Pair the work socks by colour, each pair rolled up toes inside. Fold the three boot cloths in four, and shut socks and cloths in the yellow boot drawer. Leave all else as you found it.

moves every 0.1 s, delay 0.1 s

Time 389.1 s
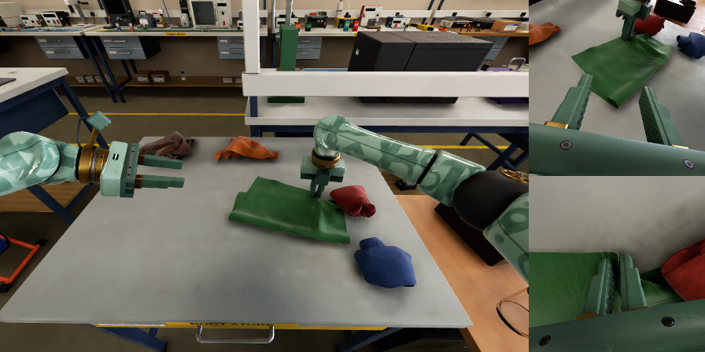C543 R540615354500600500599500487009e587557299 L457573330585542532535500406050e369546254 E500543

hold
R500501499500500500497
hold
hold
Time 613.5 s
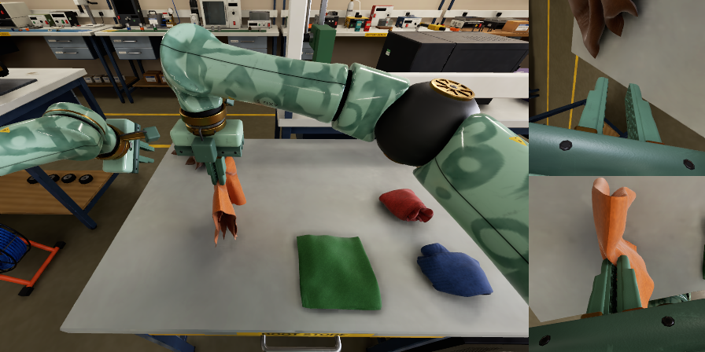C543 R477572322500600501600500497003e546527302 L425583358500573568500568427020e376540267 E500543

R492500479 L500500504501500500500
R492500479 L500500504e501497502
R493500479 L500500503501500500500
R493500479 L500500503501500500500
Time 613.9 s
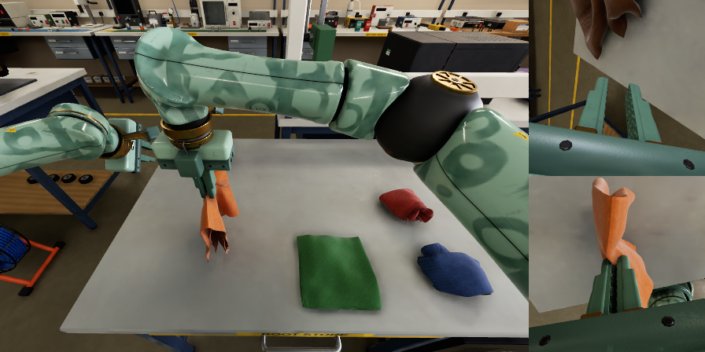C543 R474572314500600501600500497003e545525301 L424583360500572569500569428020e376539268 E500543

R492500479 L501500503
R492500479 L501500503501500500500
R493501479 L500500503
R493502479 L500500503
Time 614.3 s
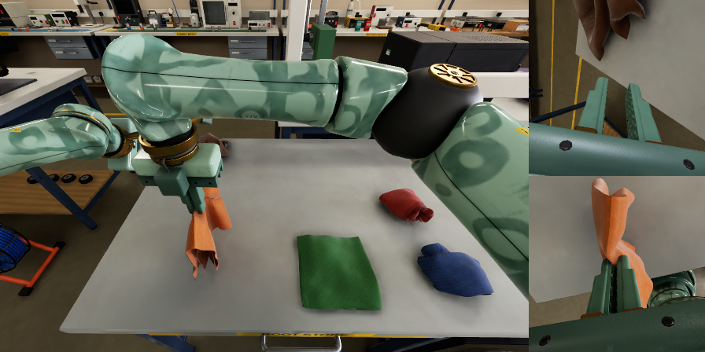C543 R470573304500600501600500497003e542523300 L424583362500571570500570429020e377539269 E500543

R495501483e495502499
R497500489 L500500501501500500500
R498500494
hold
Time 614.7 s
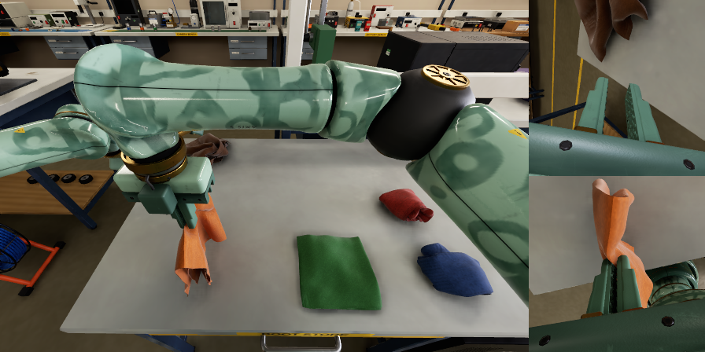C543 R469573299500600501600500497003e541524300 L425583363500571571500571429020e377539270 E500543

hold
hold
hold
hold
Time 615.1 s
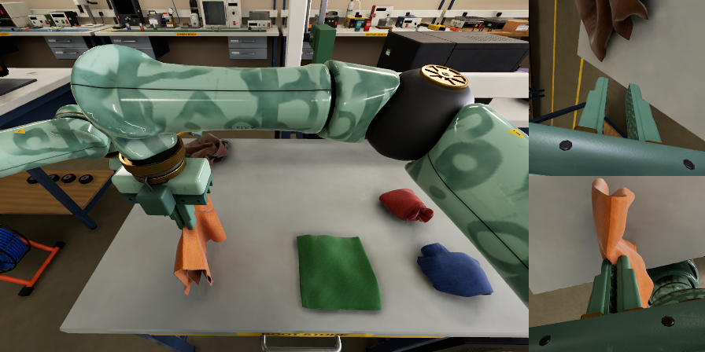C543 R468573299500600501600500497003e540524300 L424583363500571571500571429020e377540269 E500543

hold
hold
R499504498500500501500
R497508495499500502500
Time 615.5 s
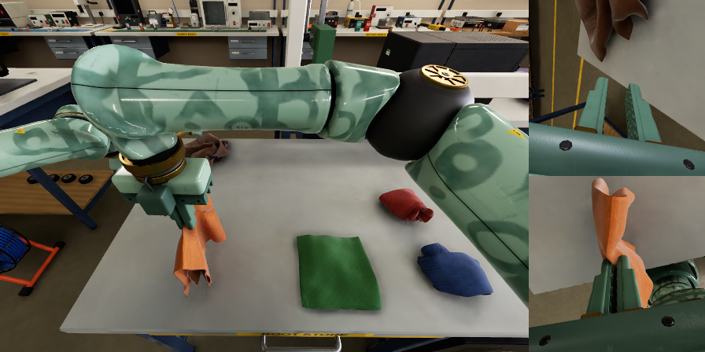C543 R468574299500600501600500497003e540524300 L424583363500571571500571429020e377540269 E500543

R496513494499500503500
R497516494500500505500
R502517495500500507500
R508515497500500509500
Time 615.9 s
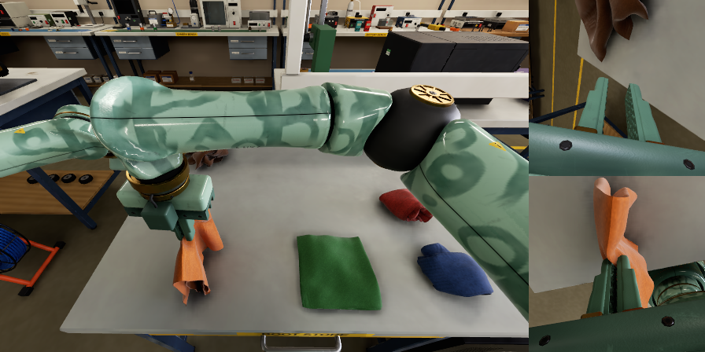C543 R467581297493600500600507497003e544531302 L424583363500571571500571429020e377540269 E500543

R511513499500500509500
R513512499500500509500
R514512499500500509500
R514513499499500509500
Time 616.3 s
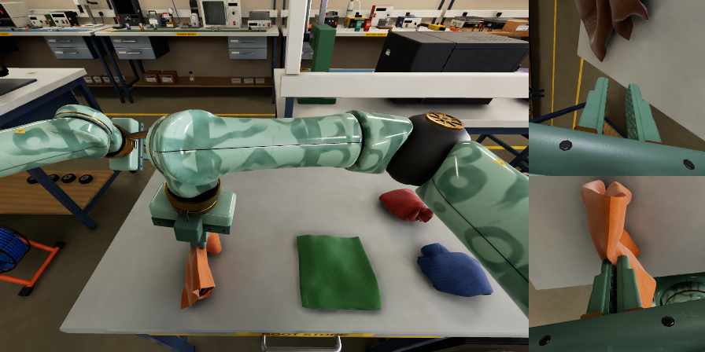C543 R472586297480598500598520497003e553537304 L424583363500571571500571429020e377540269 E500543

R513512499499500509500e528528499
R513512499500500509500
R514512499500500508500
R514513499500500507500
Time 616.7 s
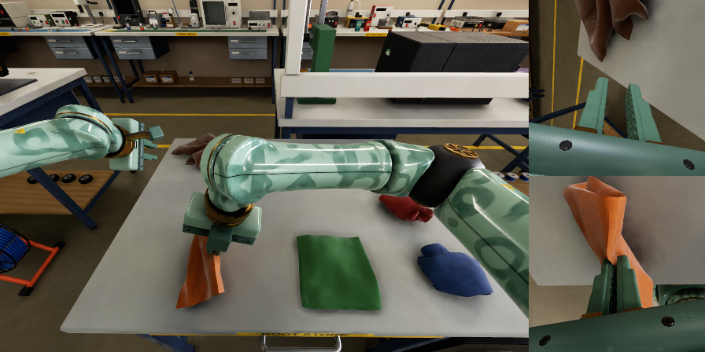C543 R478592297466594499594534497003e568552303 L424583363500571571500571429020e377540269 E500543

R514513499500500507500
R514512499500500508500
R513512499500500508500
R513512499500500507500
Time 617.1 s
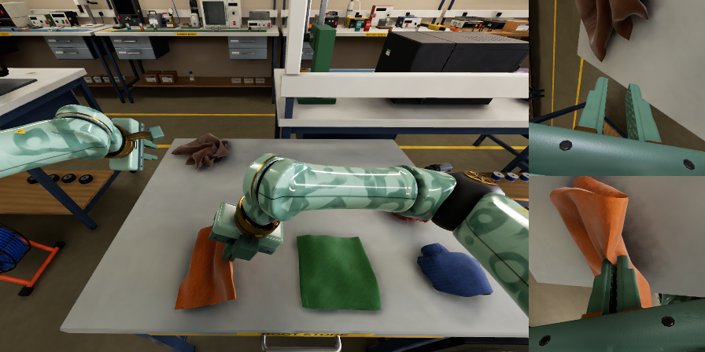C543 R484597297457590499590543497003e577559300 L424583363500571571500571429020e377540269 E500543

R513512499500500507500
R514512499500500507500
R514513499500500507500
R513513500500500507500
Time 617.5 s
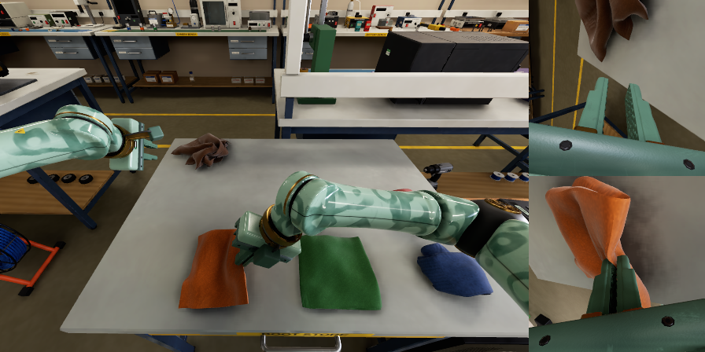C543 R490603297447585500585553497003e591570292 L424583363500571571500571429020e377540269 E500543

R512513500500500507500
R513512499500500507500
R515511499500500507500e523517476
R516508499500500507500e523513476
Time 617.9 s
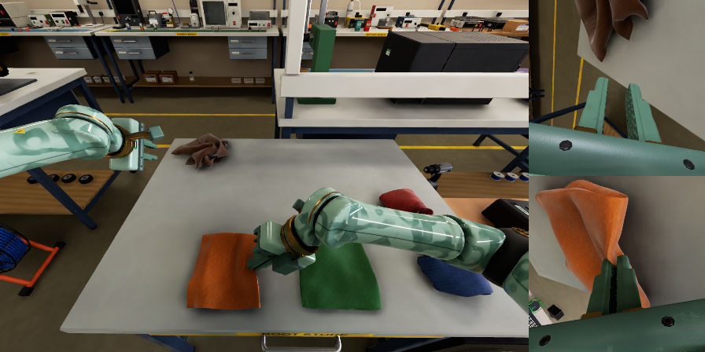C543 R496609297438579499579562497003e601577283 L424583363500571571500571429020e377540269 E500543

R517505499500500506500
R518503499500500504500
R515501499500500502500
R510500500
